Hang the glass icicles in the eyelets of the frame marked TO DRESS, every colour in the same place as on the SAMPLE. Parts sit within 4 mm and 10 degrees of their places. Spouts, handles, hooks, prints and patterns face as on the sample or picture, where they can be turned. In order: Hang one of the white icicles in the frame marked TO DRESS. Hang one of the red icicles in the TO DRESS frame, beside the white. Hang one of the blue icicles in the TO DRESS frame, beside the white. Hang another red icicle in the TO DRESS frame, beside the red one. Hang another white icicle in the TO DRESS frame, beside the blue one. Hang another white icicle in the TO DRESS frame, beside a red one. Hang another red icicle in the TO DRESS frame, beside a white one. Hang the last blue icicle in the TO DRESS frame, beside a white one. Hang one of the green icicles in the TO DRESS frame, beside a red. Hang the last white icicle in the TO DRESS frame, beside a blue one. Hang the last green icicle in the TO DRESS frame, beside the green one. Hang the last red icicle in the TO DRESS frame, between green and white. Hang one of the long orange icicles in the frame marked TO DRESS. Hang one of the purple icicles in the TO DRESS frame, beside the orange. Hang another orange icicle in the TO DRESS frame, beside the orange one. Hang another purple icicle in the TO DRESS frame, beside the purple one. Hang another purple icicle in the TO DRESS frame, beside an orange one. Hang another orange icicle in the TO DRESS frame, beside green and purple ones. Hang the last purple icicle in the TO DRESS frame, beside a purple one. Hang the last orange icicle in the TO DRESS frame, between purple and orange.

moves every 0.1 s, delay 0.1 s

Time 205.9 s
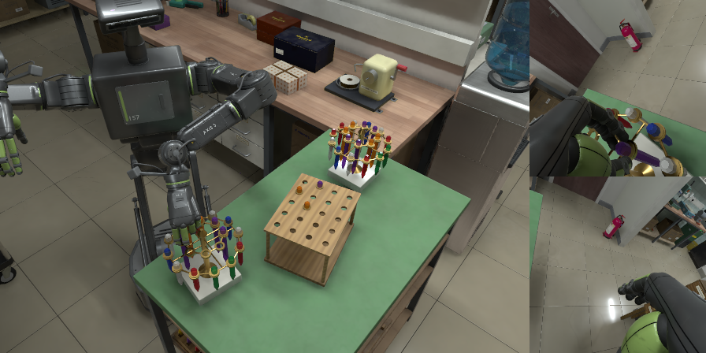C543 R353664446500600500525500403096t515488623i521606624m504606625r487607622l472604602e287656495 L447717425500600500477500597016t514469625i524437625m506439625r490458559l479459553e498652501

Lt501501500r500501505l500501504
Ll500501504
Lr500501504l500501504
Lm501499500r500501503
hold
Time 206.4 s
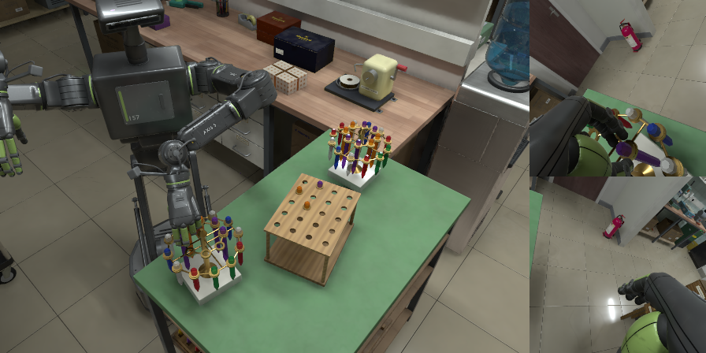C543 R353664446500600500525500403096t515488623i521606624m504606625r487607622l472604602e287656495 L447717425500600500476500597021t515471625i524435625m506435625r491459564l479461558e498652501

hold
L500491502t500501500i500499500
L502483502
L508476504e504488508
L516474508500499500500e509487513
L527480513500498500500e518491518
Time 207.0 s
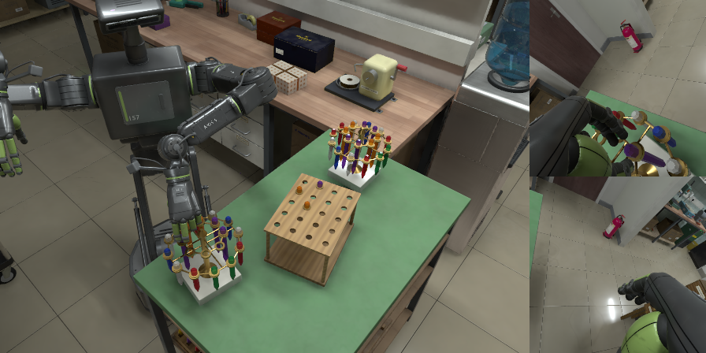C543 R352664446500600500525500403096t515488623i521606624m504606625r487607622l472604602e287656495 L448712426500600500476500597023t515472625i524434625m507434625r491460566l479461559e498649503

L537490518500498501500e526498523
L545496521500497501500e531501528
L549499522501497500500
L551499522501496500500
L550499522500496500500
